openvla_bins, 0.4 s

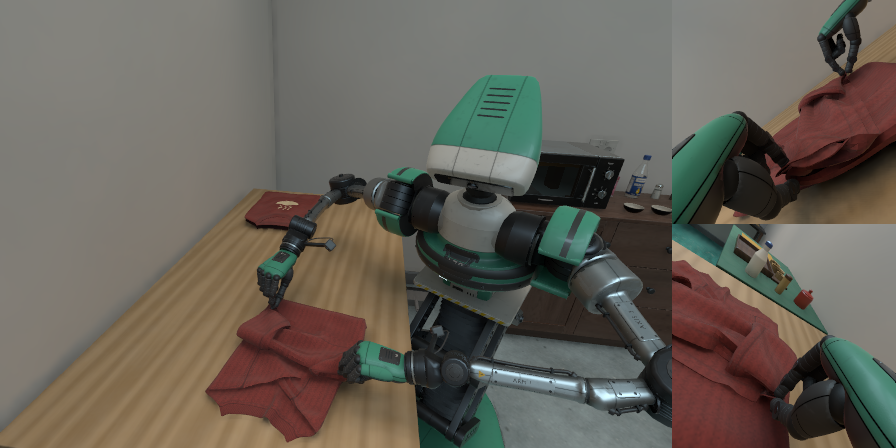R -158 205 925, -19 98 11, -41 3 -91, 0, tips 16 40 123, 17 54 124, 6 45 63, -10 43 56, -22 41 51. L 24 313 748, -60 65 47, 76 64 8, 2, tips 15 -34 123, 16 -60 125, 7 -43 68, -10 -41 60, -21 -41 54. Base. Camera 1434, 4 -91 -42

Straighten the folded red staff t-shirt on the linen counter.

128 128 128 128 128 128 0 128 128 128 128 128 128 128 128 128 128 128 128 128 128 128 128 126 126 127 127 128 36 128 130 128 128 126 129 127 127 130 128 128 128 128 128 129 128 128 128
